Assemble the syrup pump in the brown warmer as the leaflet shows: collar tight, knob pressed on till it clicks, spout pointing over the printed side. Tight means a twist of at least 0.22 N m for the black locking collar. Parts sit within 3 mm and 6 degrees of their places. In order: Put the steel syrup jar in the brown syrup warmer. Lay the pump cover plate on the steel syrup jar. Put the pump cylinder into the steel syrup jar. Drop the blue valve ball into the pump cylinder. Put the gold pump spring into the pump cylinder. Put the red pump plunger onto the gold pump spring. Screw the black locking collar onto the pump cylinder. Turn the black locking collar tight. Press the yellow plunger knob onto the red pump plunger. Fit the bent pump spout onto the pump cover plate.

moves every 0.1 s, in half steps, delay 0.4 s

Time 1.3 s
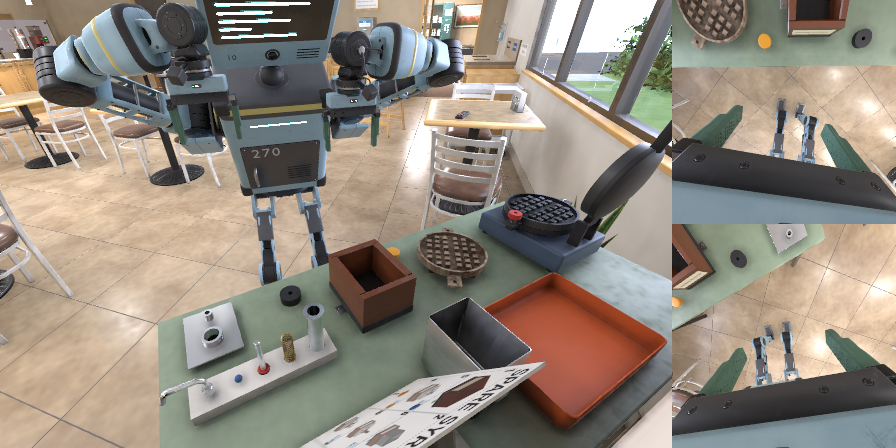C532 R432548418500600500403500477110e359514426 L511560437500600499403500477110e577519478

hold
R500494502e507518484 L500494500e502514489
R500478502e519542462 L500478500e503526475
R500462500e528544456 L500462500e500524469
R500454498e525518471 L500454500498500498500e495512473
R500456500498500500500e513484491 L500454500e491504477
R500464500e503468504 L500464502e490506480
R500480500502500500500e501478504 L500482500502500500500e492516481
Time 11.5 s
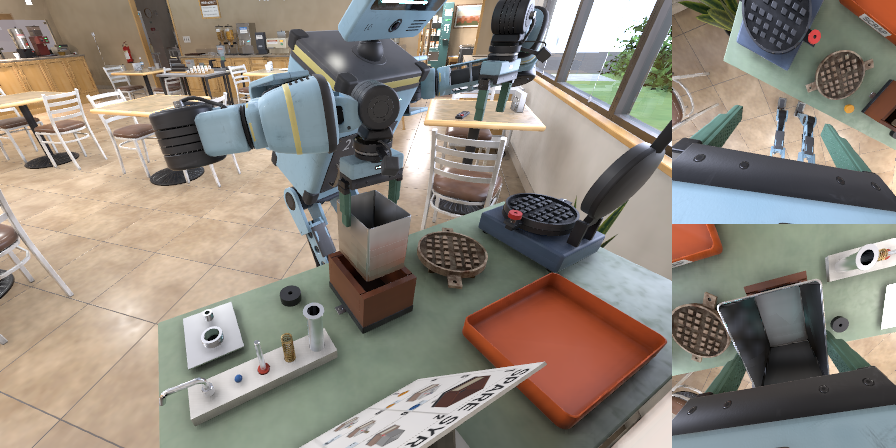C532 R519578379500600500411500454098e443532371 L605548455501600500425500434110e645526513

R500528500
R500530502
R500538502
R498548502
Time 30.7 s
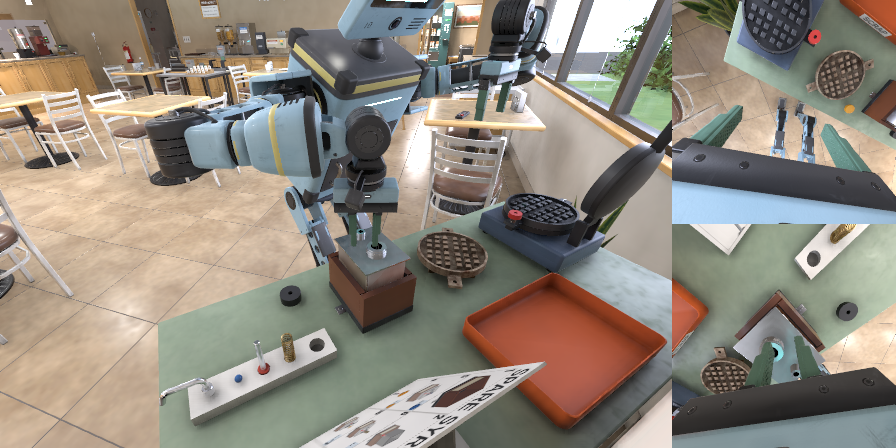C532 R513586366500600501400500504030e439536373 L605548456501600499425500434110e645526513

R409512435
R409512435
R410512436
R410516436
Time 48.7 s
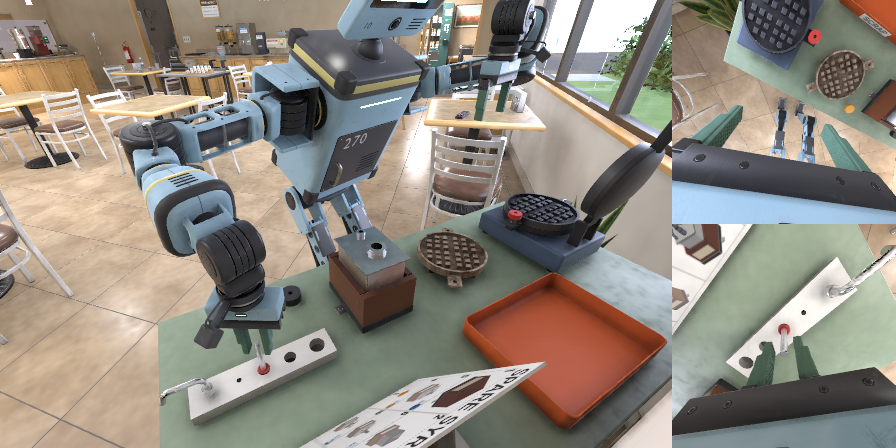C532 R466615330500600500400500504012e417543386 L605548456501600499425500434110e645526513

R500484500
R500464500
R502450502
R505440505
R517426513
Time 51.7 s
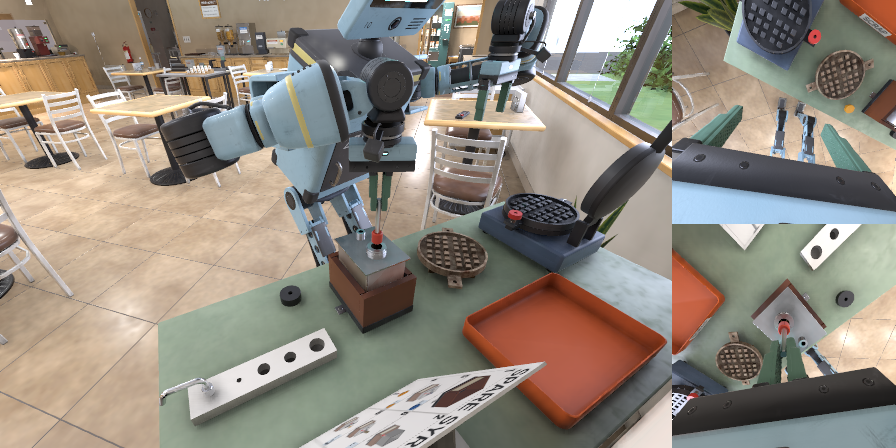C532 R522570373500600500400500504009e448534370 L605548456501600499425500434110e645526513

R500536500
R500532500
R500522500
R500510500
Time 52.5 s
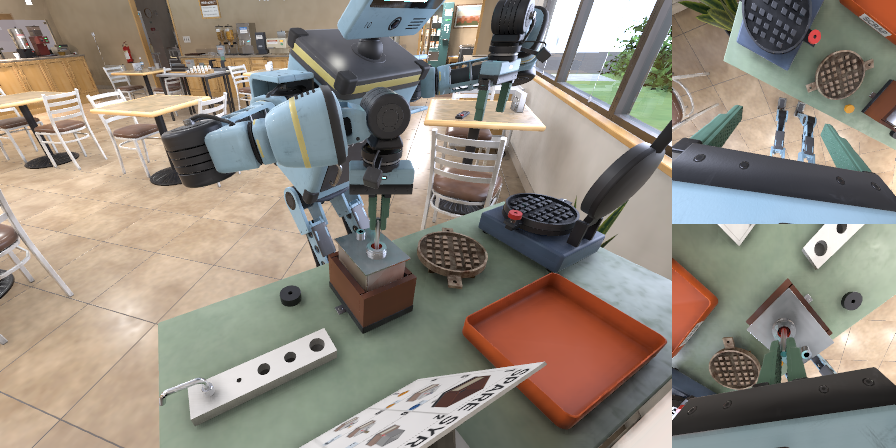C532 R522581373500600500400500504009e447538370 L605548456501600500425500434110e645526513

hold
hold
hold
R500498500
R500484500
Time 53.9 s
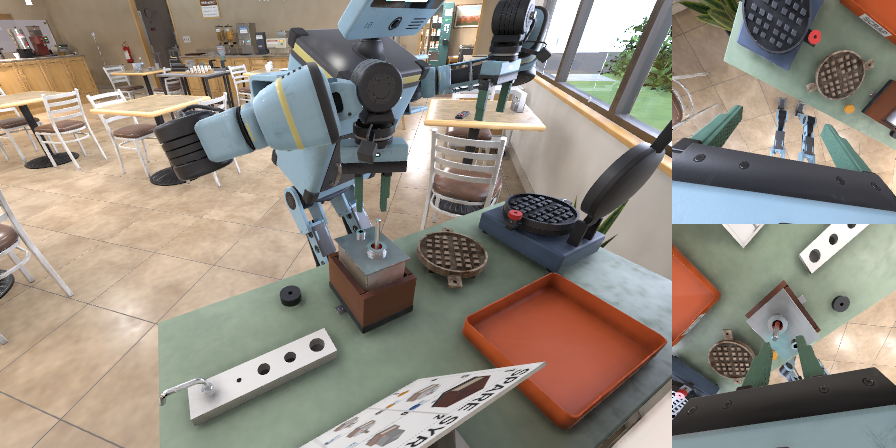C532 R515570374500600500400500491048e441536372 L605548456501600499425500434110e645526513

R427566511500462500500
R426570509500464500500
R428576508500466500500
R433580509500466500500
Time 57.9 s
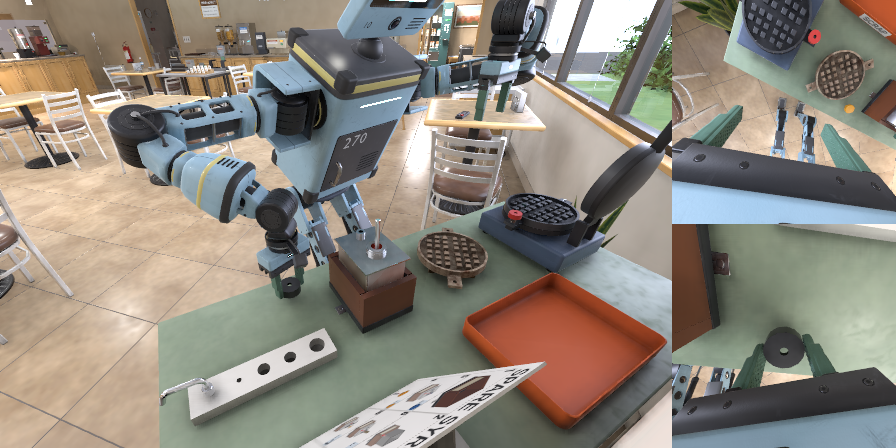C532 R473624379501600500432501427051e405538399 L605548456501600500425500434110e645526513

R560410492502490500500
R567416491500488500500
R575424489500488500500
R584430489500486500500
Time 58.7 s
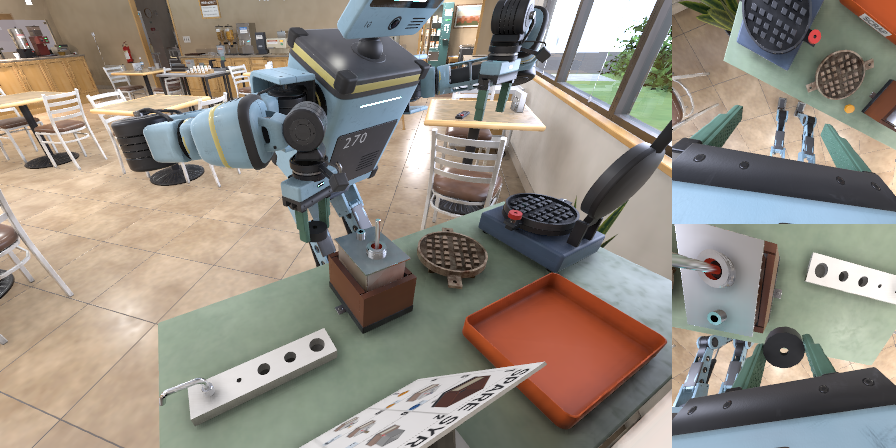C532 R493584376500600500441500419051e417538386 L605548456501600500425500434110e645525513

R566494491500488500500
R538518495
R514520499500498498500
hold
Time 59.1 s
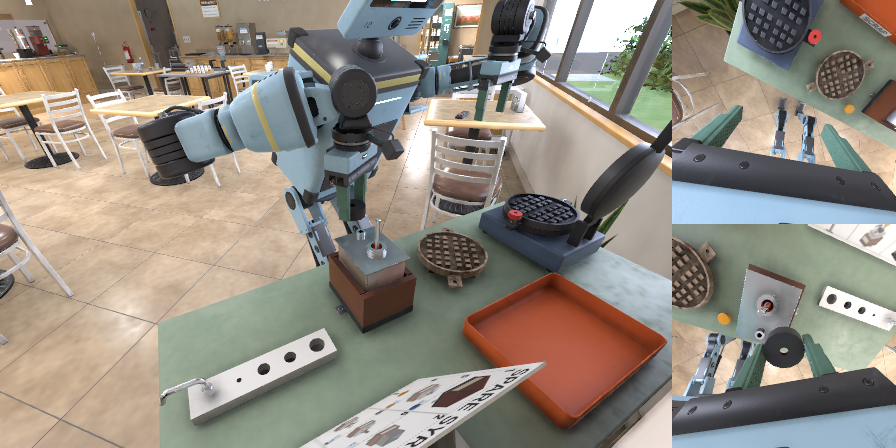C532 R513571374500600500450500413051e438536373 L605548456501600500425500434110e645526513

hold
hold
R500516498
R500532498
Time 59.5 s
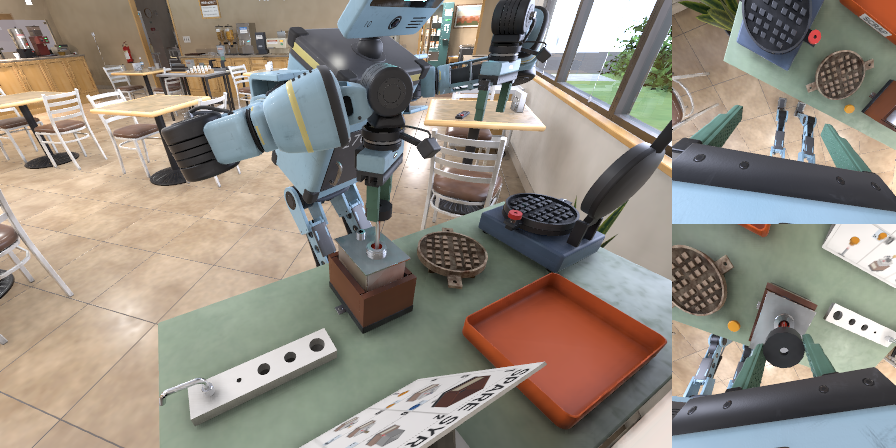C532 R522572373500600500455500411051e448536370 L605548455501600500425500434110e645525513

R500534500
R500526500
R500526500
R498532500
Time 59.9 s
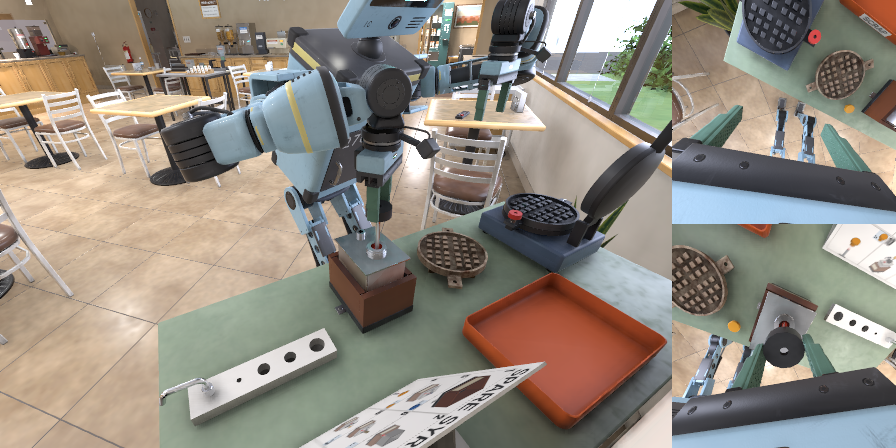C532 R522573373500600500455500410051e448536370 L605548456501600499425500434110e645525513

R498540500
R500546500
R500542500
R500532500
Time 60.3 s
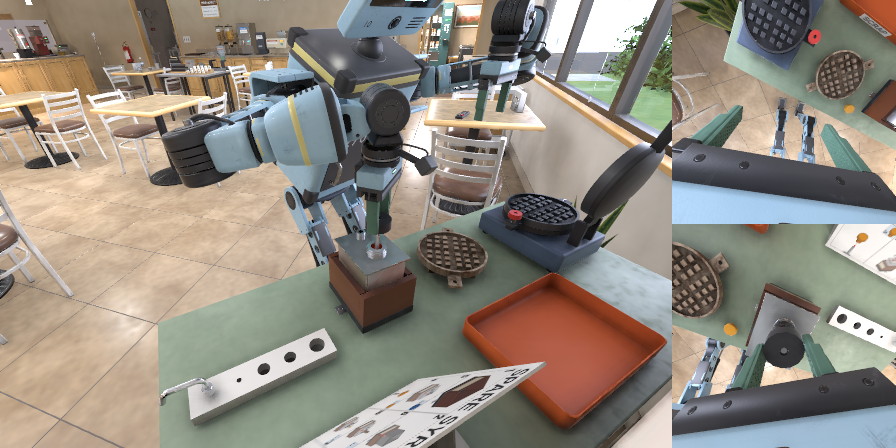C532 R522580373500600500455500410051e447539370 L605548456501600499425500434110e645525513

R500520500
R500514502
R500508500
hold
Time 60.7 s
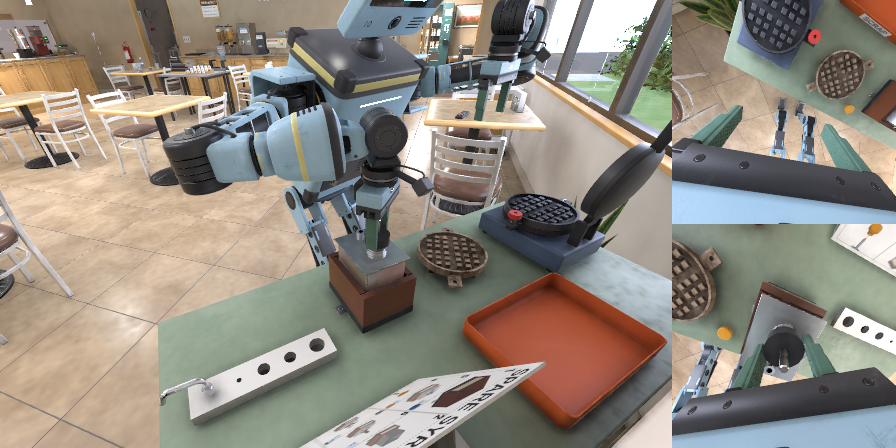C532 R522589373500600500456500410051e446542370 L605548456501600499425500434110e645525513

hold
R500502500500542500500
R500502500500586500500e502496500
R500502500500602500500
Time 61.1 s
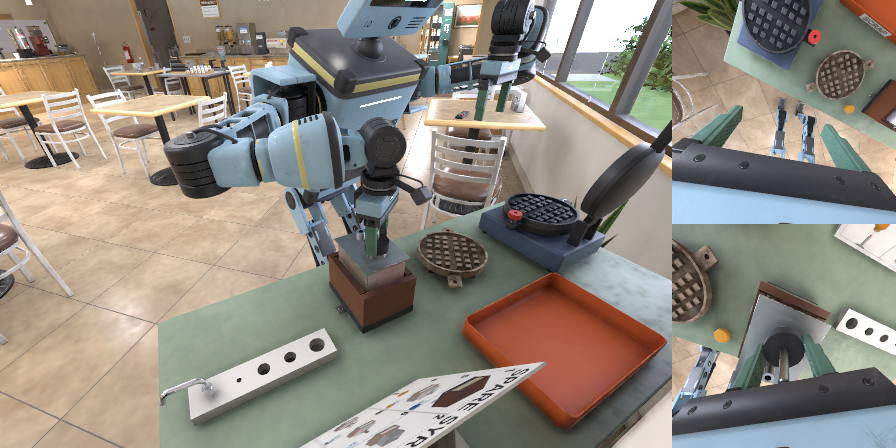C532 R522592373500600500455500410051e445543370 L605548456501600499425500434110e645525513

R500502500500604500500
R500502500500602500500
R500502500500602500500e502496500
R500502500502604500500
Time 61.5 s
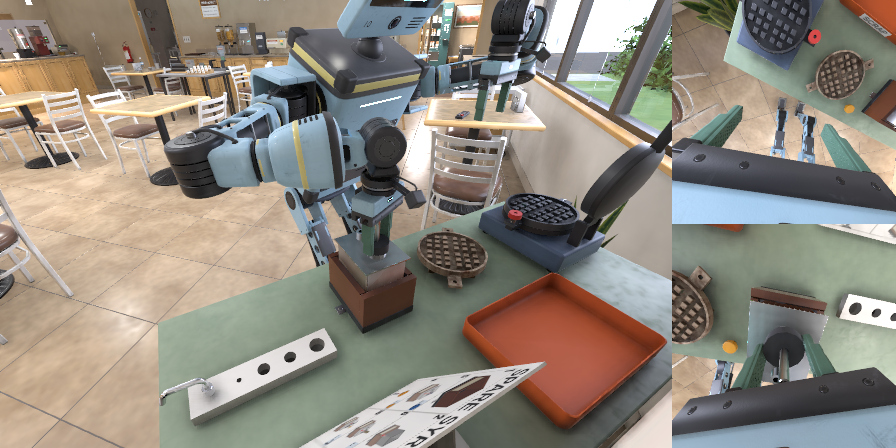C532 R522592373500600500430500428051e446543370 L605548456501600500425500434110e645525513

R500502500502604500500
R500502500500602500500
R500502500500602500500
R500502500500602500500e502496500
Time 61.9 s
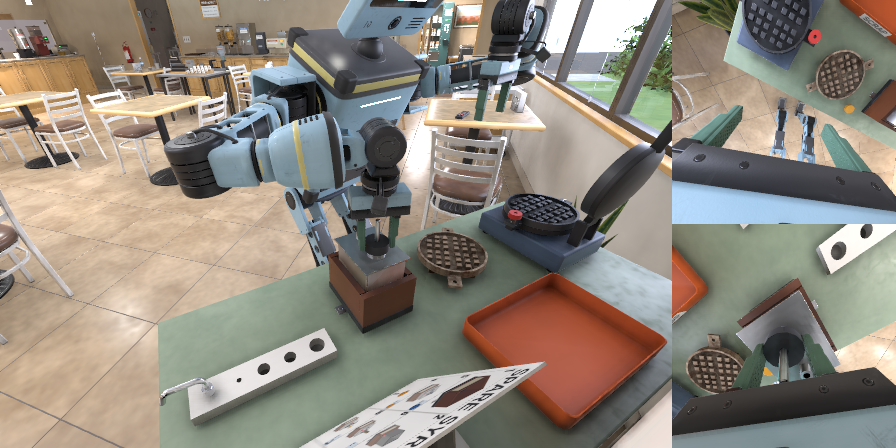C532 R522592373500600500400500498051e446543370 L605548456501600499425500434110e645525513

R500502500500602500500
R500502500500604500500
R500502500500604500500
R500502500500602500500
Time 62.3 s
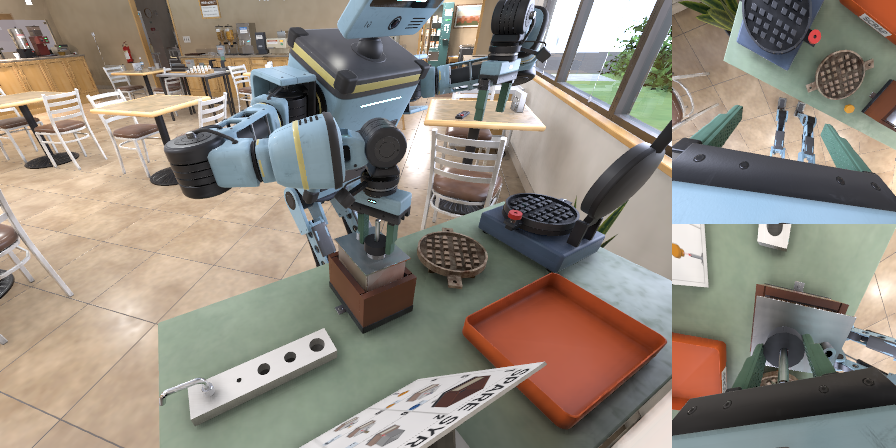C532 R522592373500600500427500569051e446544370 L605548456501600499425500434110e645525513

R500502500500602500500e502496500
R500502500500602500500
R500502500500604500500
R500502500500604500500
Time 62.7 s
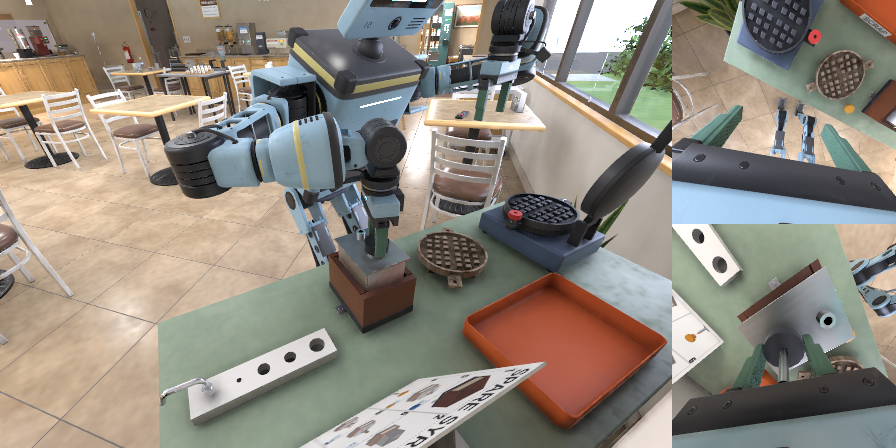C532 R522593373500600500506500600051e446544370 L605548456501600499425500434110e645525513

R500502500500602500500
R500502500500602500500e500496500
R500502500500602500500
R500502500500604500500
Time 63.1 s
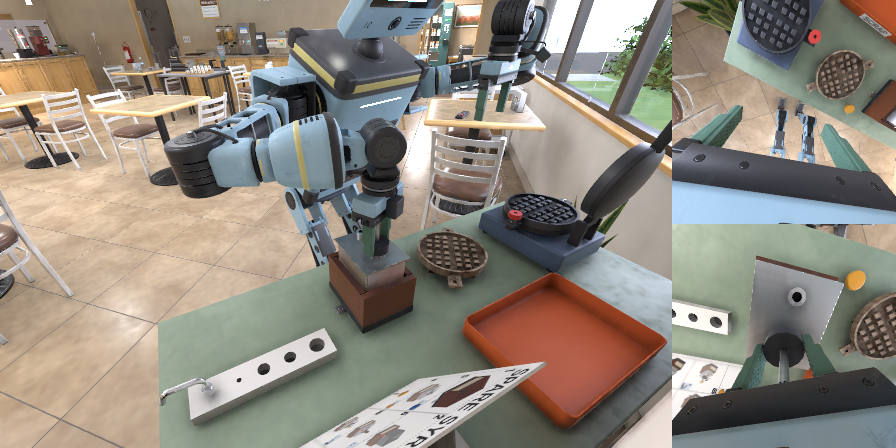C532 R522593373500600500567500574051e446543370 L605548456501600499425500434110e645526513

R500502500500604500500
R500502500500602500500e500500500
R500502500500602500500
R500502500500604498500
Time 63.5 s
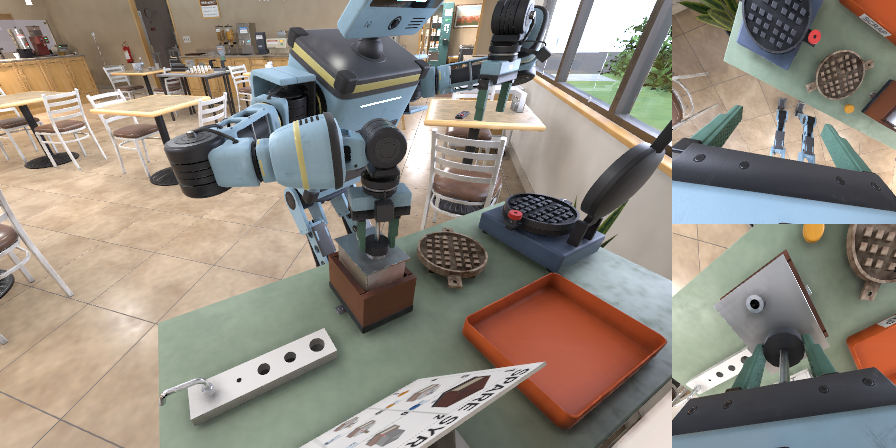C532 R522593373500600500600500496051e446543370 L605548456501600499425500434110e645525513

R500502500500596500500e500496500
R500502500500560500500
hold
hold
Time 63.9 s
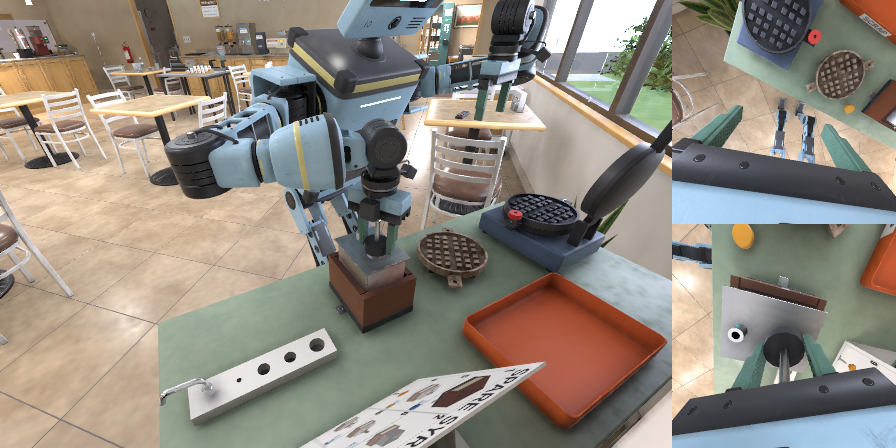C532 R522593373500600500575500434051e446544370 L605548456501600499425500434110e645525513

hold
R500502500500498500511
R500502500500488500500
R500500500500450498500
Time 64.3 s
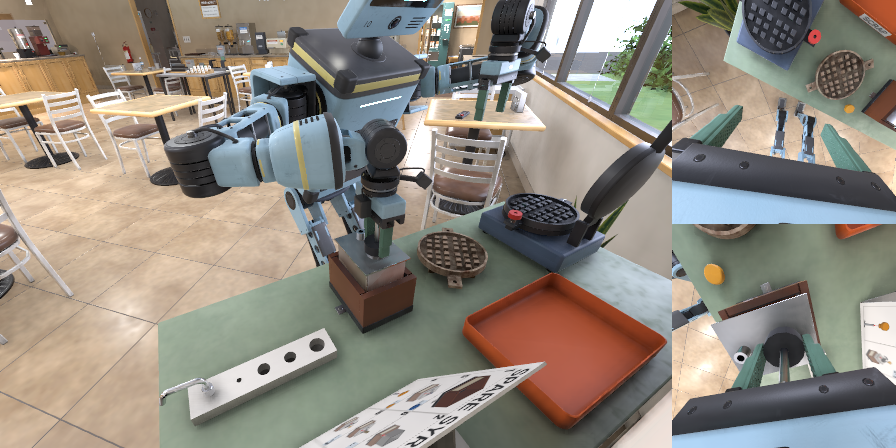C532 R522593373500600500538500408051e446543370 L605548456501600499425500434110e645525513

R502496498500412498500
R502498500500394500500
R500500500500390500500
R500500500500390500500e502496500
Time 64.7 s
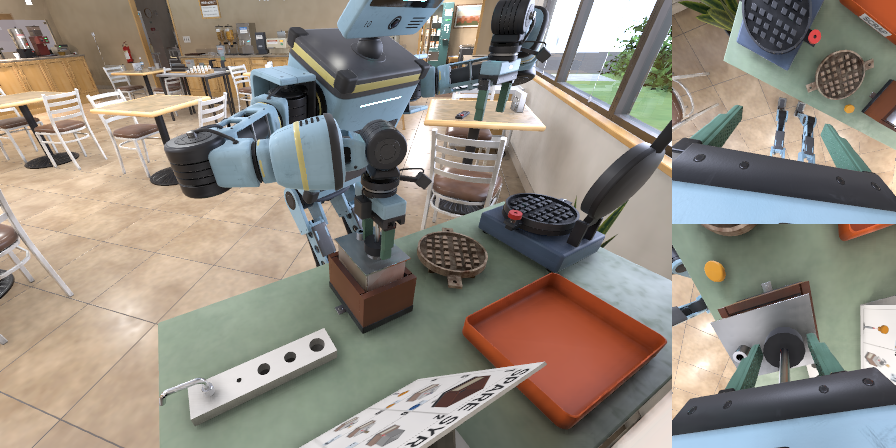C532 R522593373500600500546501411062e446543370 L605548456501600500425500434110e645525513

R500500500498390500500
R500500500500390500500
R500500500500390500500
R500500500500392500500e500498500
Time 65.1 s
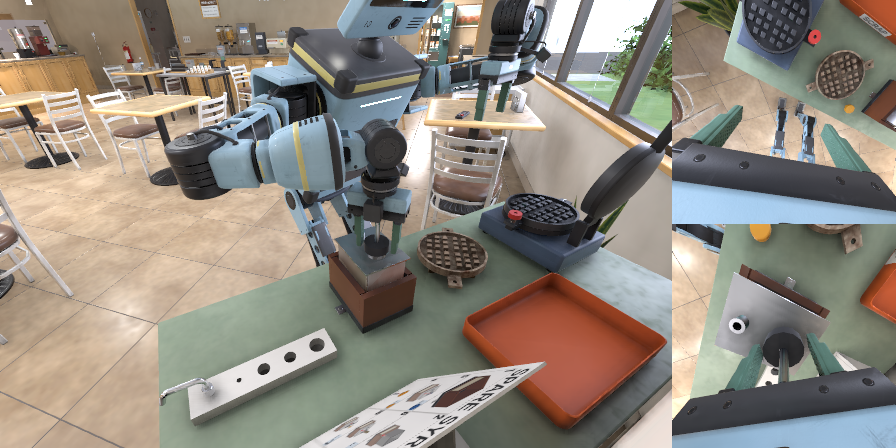C532 R522593373500600501595500470062e446544370 L605548456501600499425500434110e645525513

R500500500500392500500
R500500500500390500500
R500500500500390500500
R500500500500390498500e498494500
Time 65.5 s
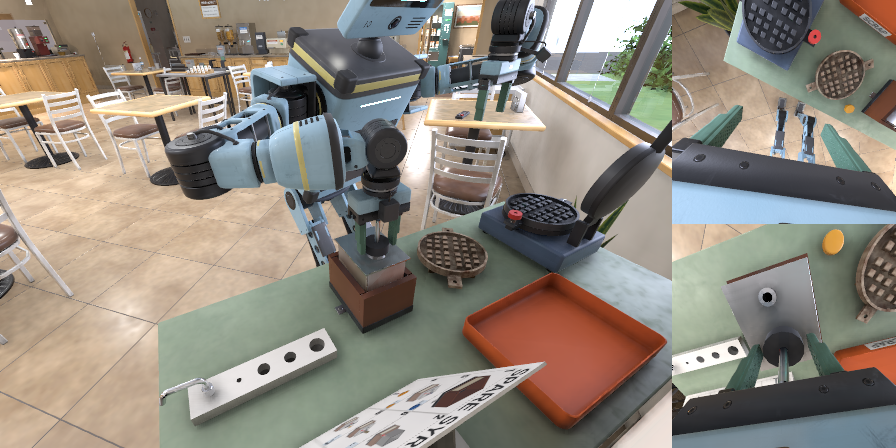C532 R522593373500600500587500550062e446544370 L605548456501600499425500434110e645525513

R500500500500390498500
R498500500500390500500
R500500500500390500500
R502500500500390500500
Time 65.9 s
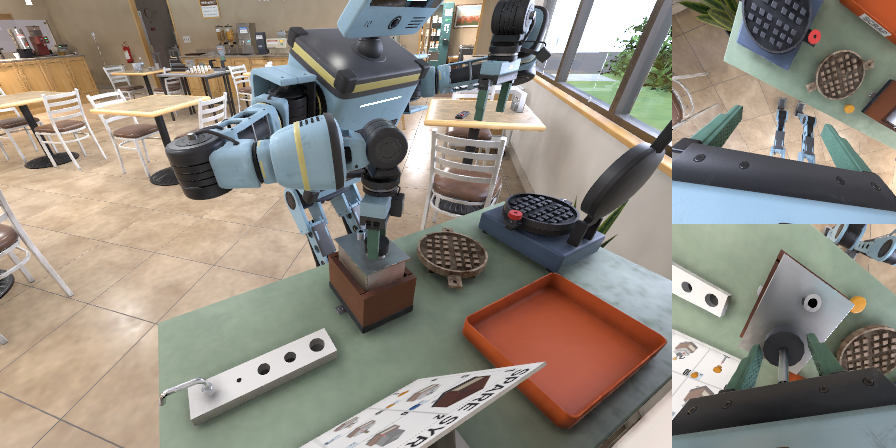C532 R522593373500600500522500598062e446544370 L605548456501600499425500434110e645525513

R500500500500390500500e502494500
R500500500500390500500
R500500500500392500500
R500502500500392500500
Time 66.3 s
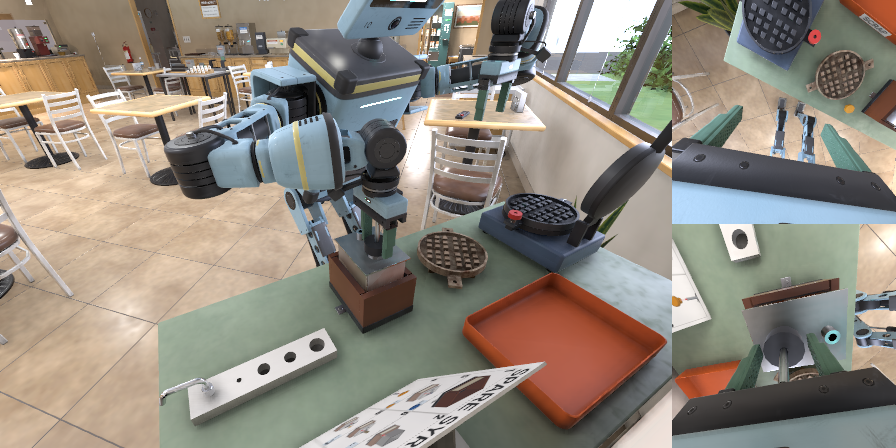C532 R522593373500600500443500582062e446544370 L605548456501600499425500434110e645526513

R500500500500398500460
R500498500500436500460
R500500500500486500460
R500502500500544500490e500494500
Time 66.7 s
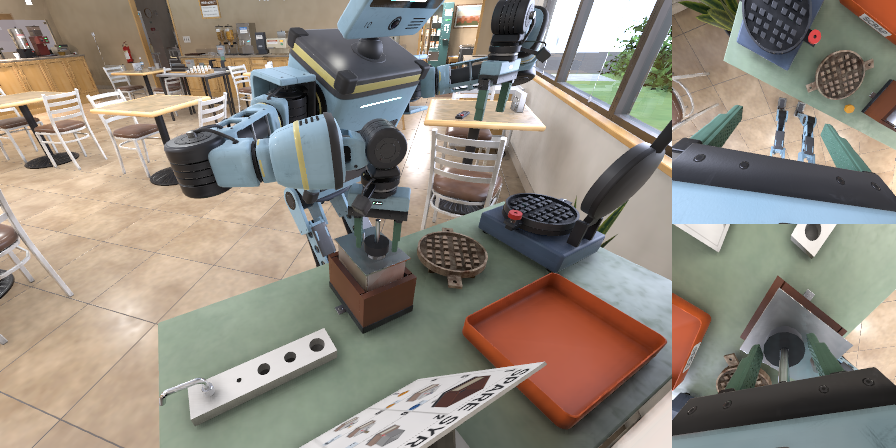C532 R522593373500600501401500514062e446543370 L605548456501600499425500434110e645526513

R500502500500588500490
R500502500500608500490
R500502500500610500500
R500502500500610500500e500498500
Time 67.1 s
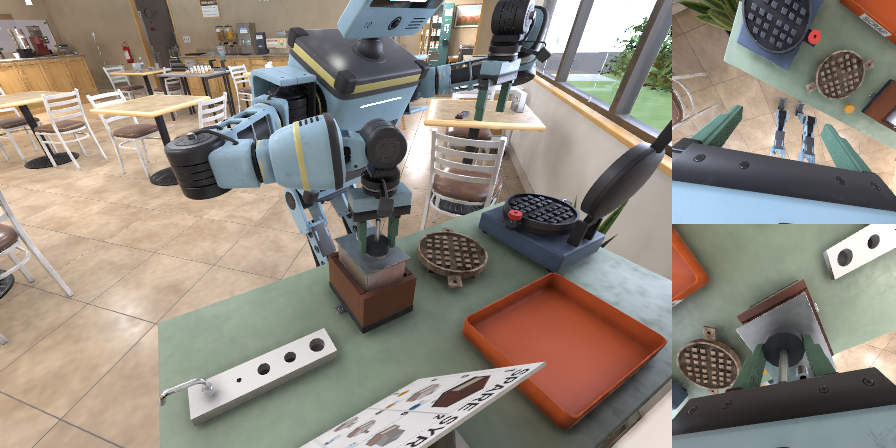C532 R522593373500600500402500482051e446544370 L605548456501600499425500434110e645526513

R500502500500610500500
R500502500500610500500
R500502500500610500500
R500502500500610500500e500498500
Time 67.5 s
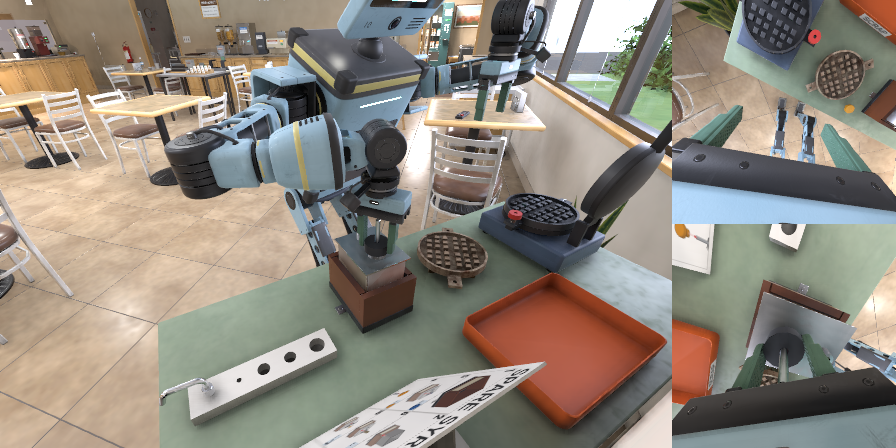C532 R522593373500600500418500557050e446544370 L605548456501600499425500434110e645526513

R500502500500610500500
R500502500500610500500
R500502500500610500500
R500502500500610500500e502498500
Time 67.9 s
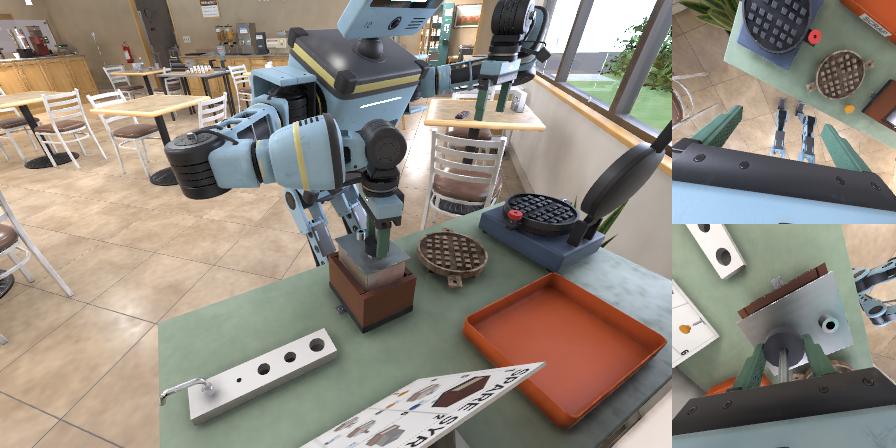C532 R522593373500600500487500599050e446544370 L605548456501600499425500434110e645526513

R500502498500610500500
R500502498502610500500
R500502498500610500500
R500502500500610500500e500496500
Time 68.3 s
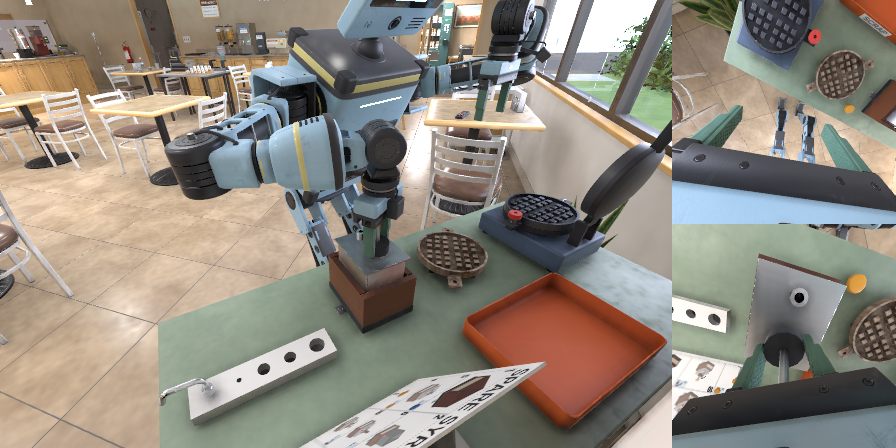C532 R522593373500600500564500577050e446544370 L605548456501600499425500434110e645525513

R500502500500610500500
R500502500500610500500
R500502500500610500500
R500502500500610500500
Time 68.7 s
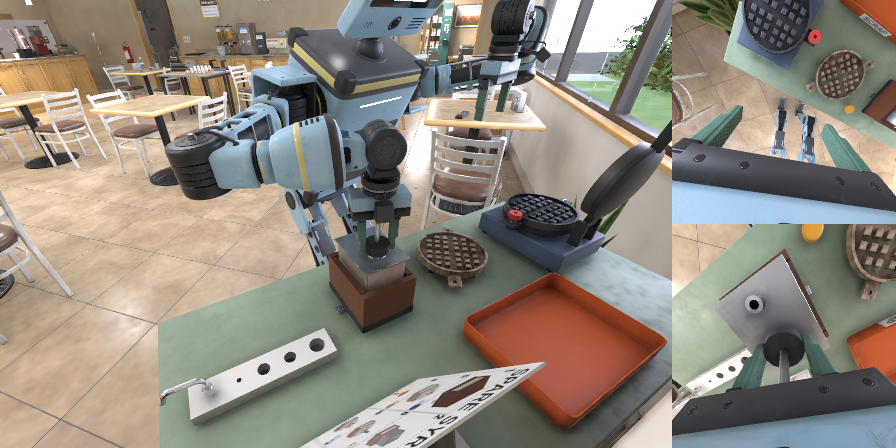C532 R522593373500600500600500504050e446544370 L605548456501600499425500434110e645525513

R500502500500604500500e500496500
R500502500500564500500
R500502500500522500500
R500502500500504500500
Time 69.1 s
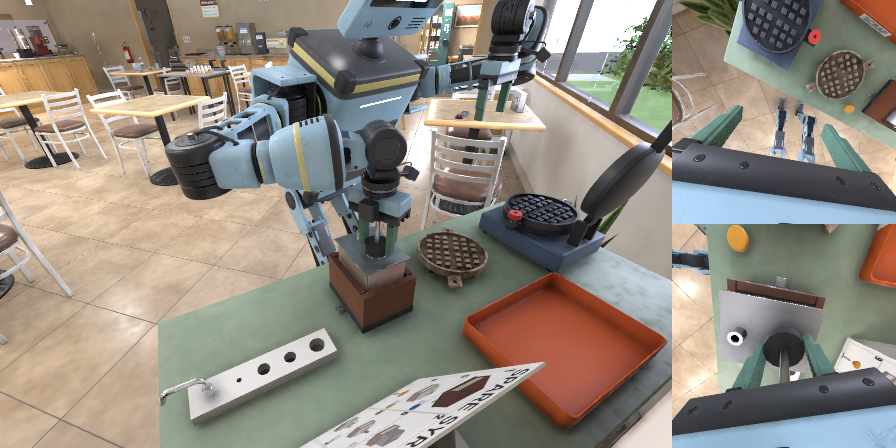C532 R522593373500600500571500429050e446544370 L605548456501600499425500434110e645525513

hold
R500502500500498500511
hold
R500502500500488500500
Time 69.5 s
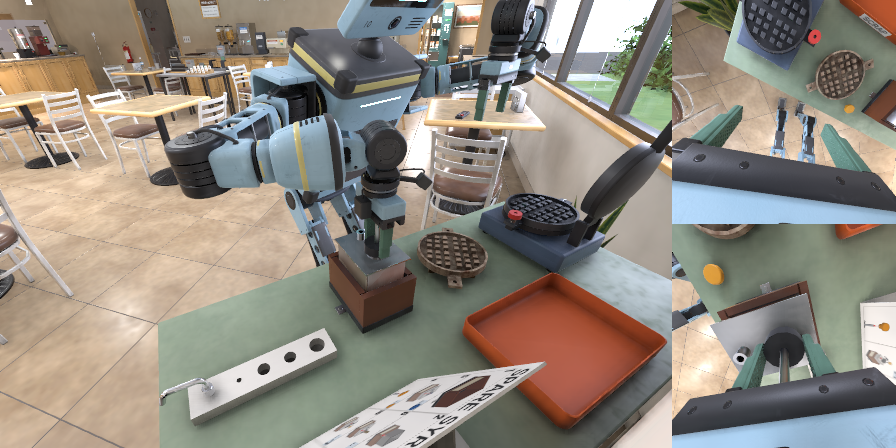C532 R522593373500600500538500408050e446543370 L605548456501600499425500434110e645525513

R500498500500450500500
R500498500500412500500
R500498500500394500500
R500500500500390500500e500498500
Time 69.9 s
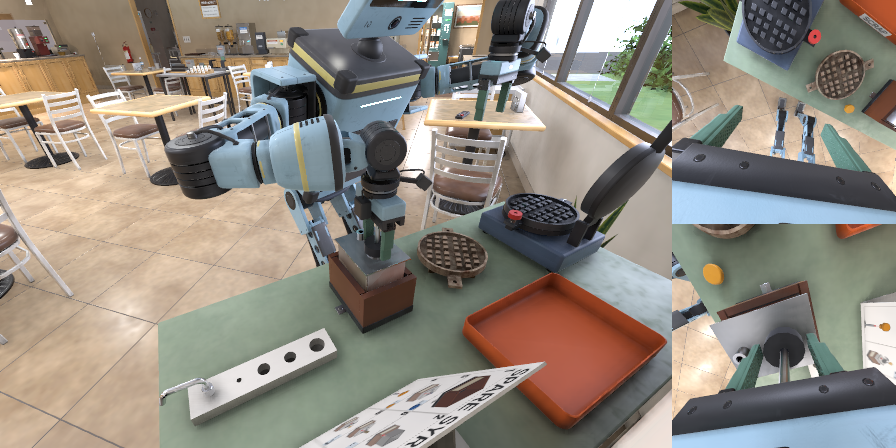C532 R522594373500600500539500408061e446544370 L605548456501600500425500434110e645525513

R500500500500390500500
R500500500500390498500
R500500500500390498500
R500500500500392500500e502494500
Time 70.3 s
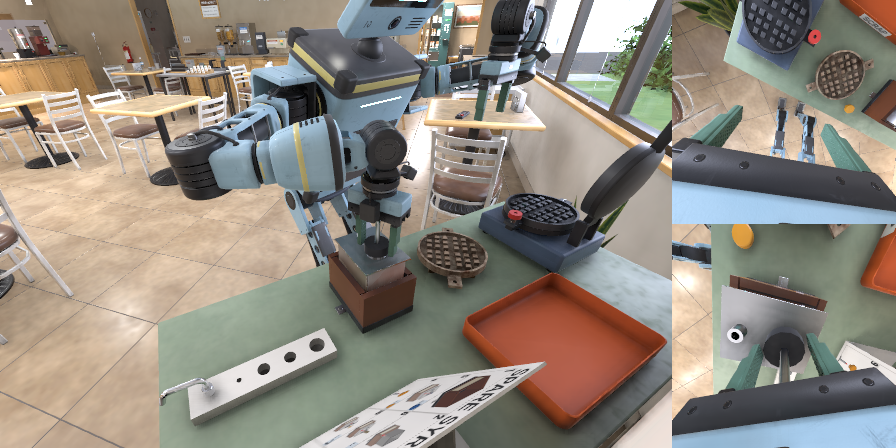C532 R522593373500600500587500451061e446544370 L605548456501600499425500434110e645525513

R500500500500392500500
R500500500500390500500
R500500500500390500500
R500500500500390500500
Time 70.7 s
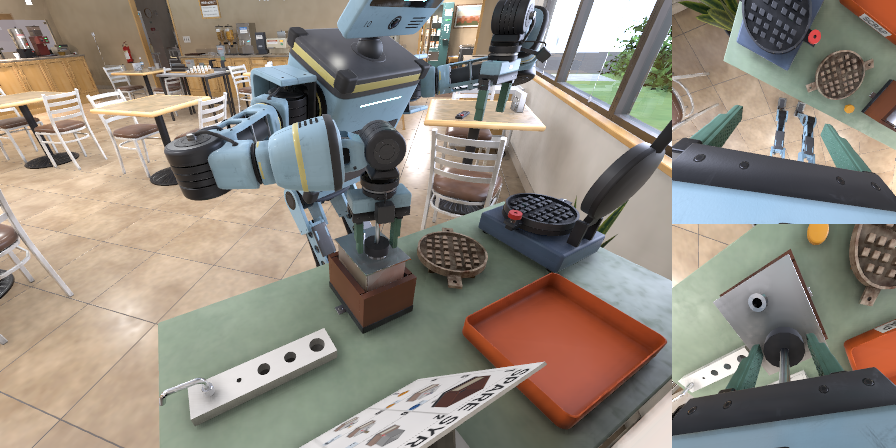C532 R522593373500600500595500531061e445544370 L605548456501600499425500434110e645525513

R500500500500390500500e496496499
R500500500500390498500
R500500500500390498500
R500500500500390500500
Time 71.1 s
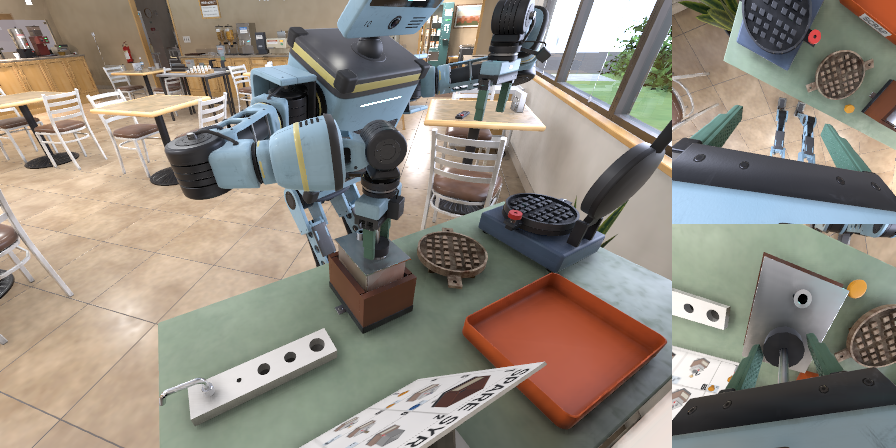C532 R522593373500600501542499591061e446544370 L605548456501600499425500434110e645525513

R500500500500390500500e502496500
R502500500500390500500
R500500500500392500500
R500500500500392500500
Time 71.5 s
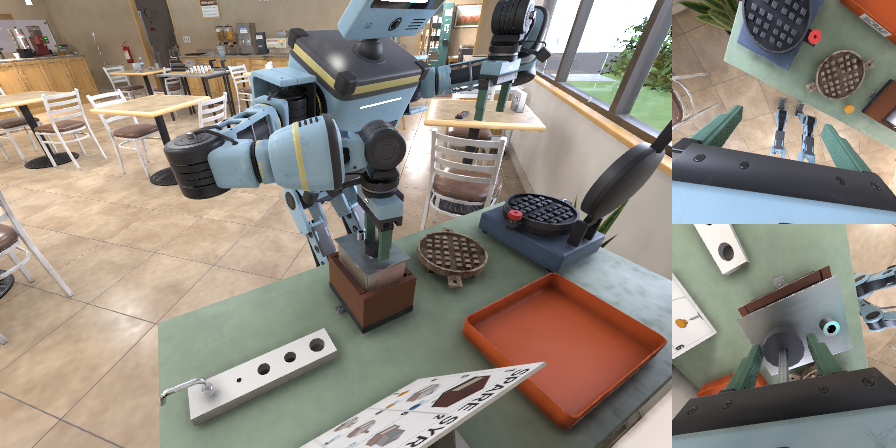C532 R522593373500600501461500592061e445544370 L605548456501600499425500434110e645526513

R500500500500390500500e498496500
R500500500500398500460
R500500500500438500460
R500502500500486500460
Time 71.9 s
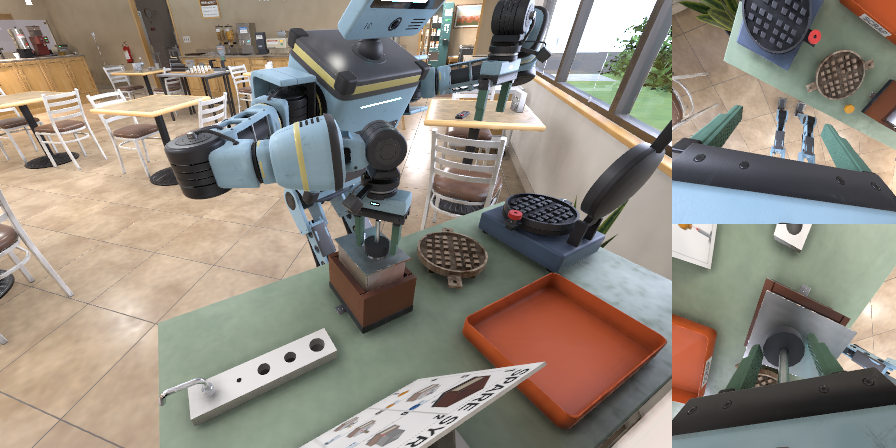C532 R522593373500600501406500534061e446544370 L605548456501600499425500434110e645526513

R500500500500542500460
R500502500500588500490
R500502500500608500490
R500502498500610500490e498496500
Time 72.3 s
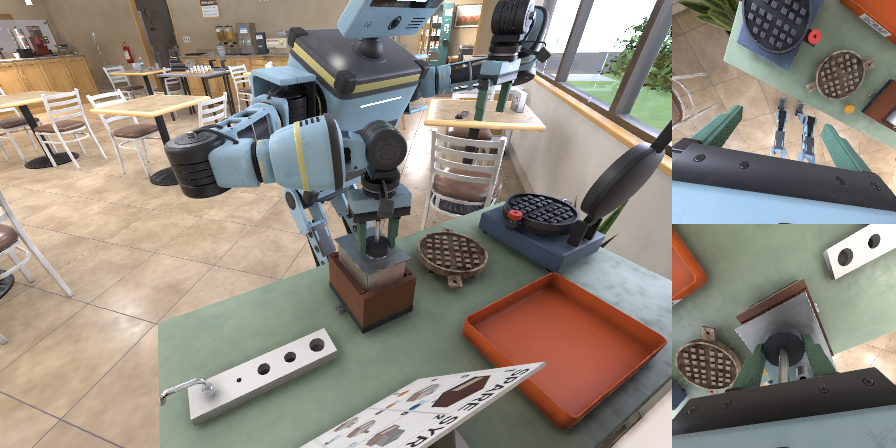C532 R522593373500600501403500477051e446543370 L605548456501600499425500434110e645525513

R500502500500610500500
R500502500500610500500
R500502500500610500500
R500502500500610500500e500498500
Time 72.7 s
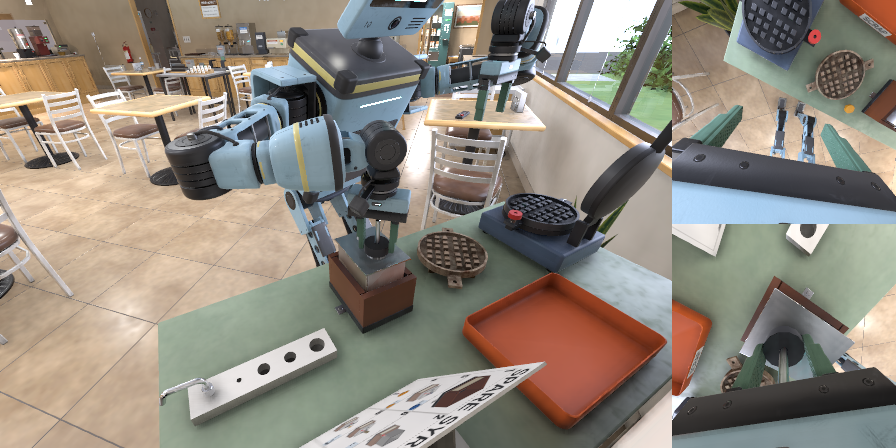C532 R522593373500600501408500539051e446544370 L605548456501600499425500434110e645525513

R500502500500610500500
R500502500500610500500
R498502500500610500500
R498502500500610500500e500498500
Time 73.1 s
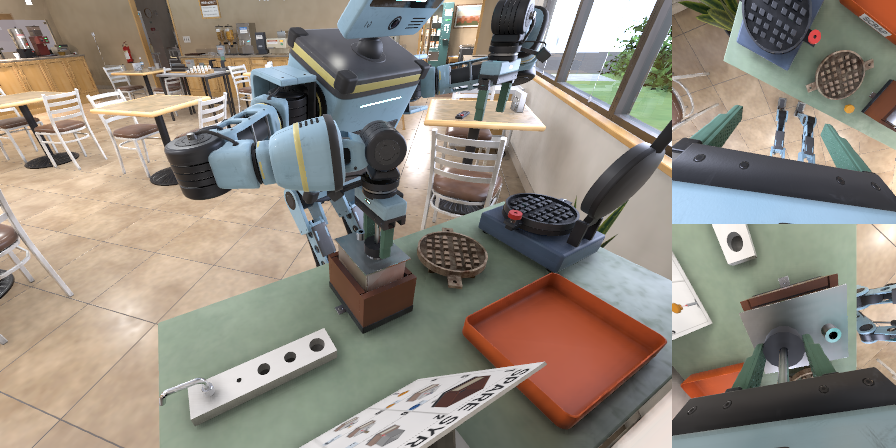C532 R522594373500600500467500594051e446544370 L605548456501600499425500434110e645525513

R500502500500610500500
R500502500502610500500
R500502500502610500500
R500502502500610500500e500496500
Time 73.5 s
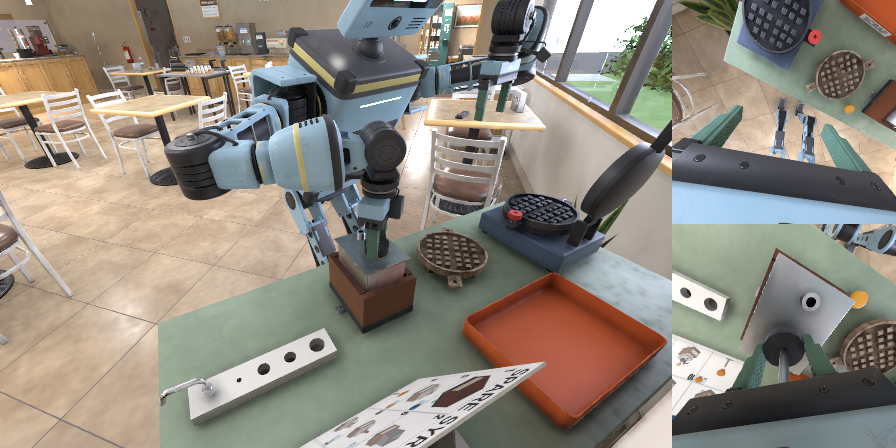C532 R522594373500600500547500588051e445544370 L605548456501600499425500434110e645525513

R500502502502610500500
R500502502502610500500
R500502500500610500500
R500502500500610500500
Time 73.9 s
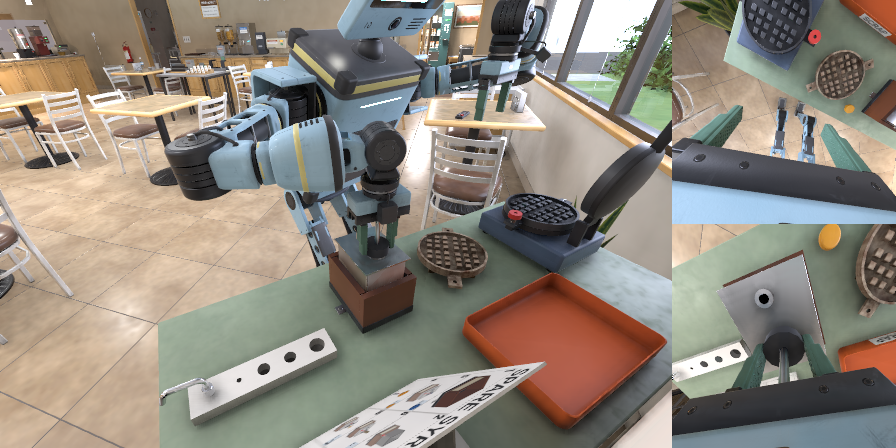C532 R522594373500600500597500525051e446544370 L605548456501600499425500434110e645526513

R500502500500610500500e502496500
R500502500500604500500
R502502500500564500500
R502502500500522500500
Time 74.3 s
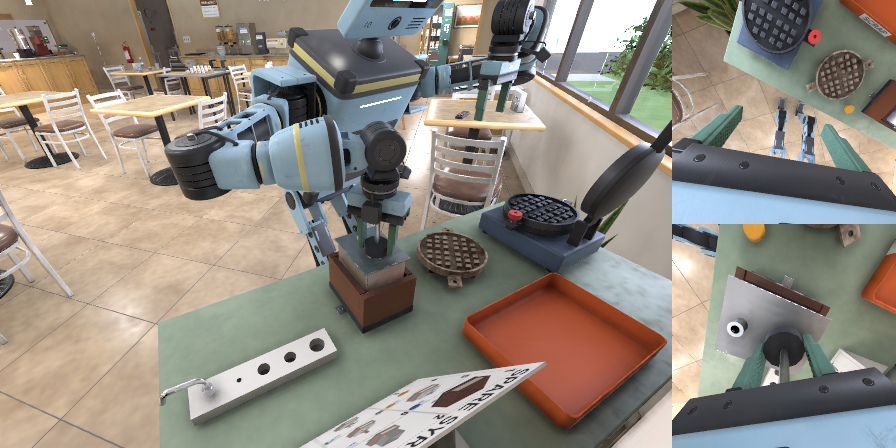C532 R522594373500600500584500445051e446544370 L605548456501600499425500434110e645526513

hold
hold
R500502500500498500511
R500502500500488500500
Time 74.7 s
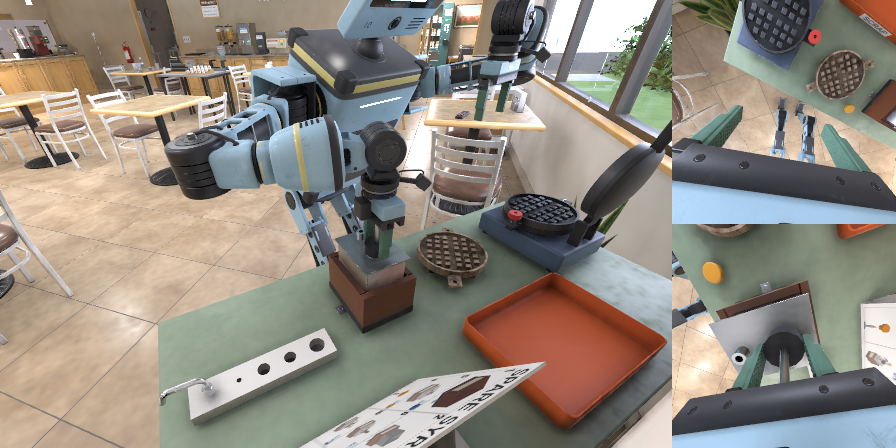C532 R522594373500600500539500408051e446544370 L605548456501600499425500434110e645526513

R502500500500452500500
R502498500500412500500
R500498500500394500500
R498500500500392500500e496494501
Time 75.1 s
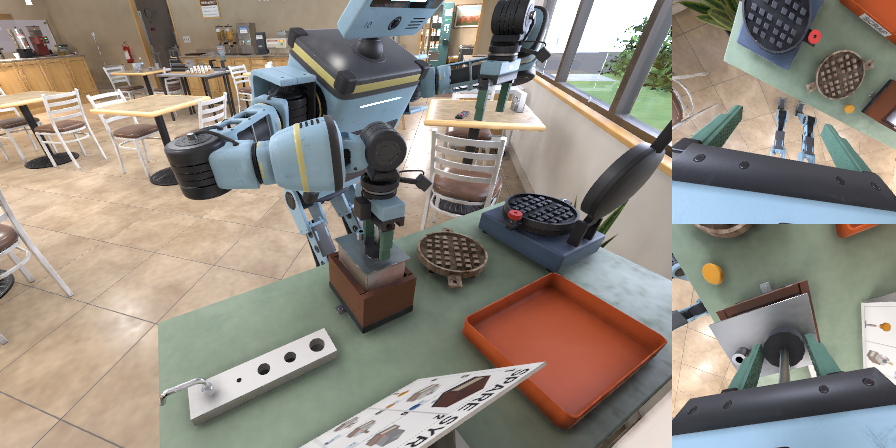C532 R522594373500600500539500408062e446544370 L605548456501600499425500434110e645526513

R500500500500392500500
R500498500500392500500
R500500500500390500500
R500500500500390500500
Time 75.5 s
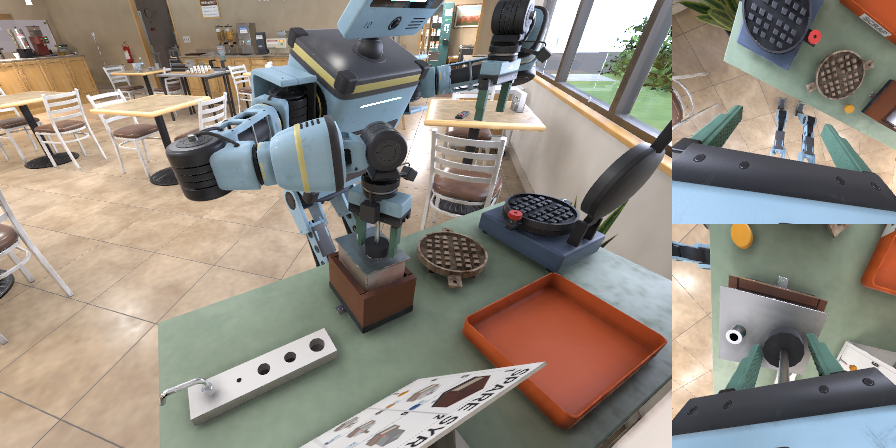C532 R522594373500600500587500450062e446544370 L605548456501600499425500434110e645526513

R500500500500392500500e500498500
R500500500500392500500
R500500500500392500500
R500500500500392500500e500496500
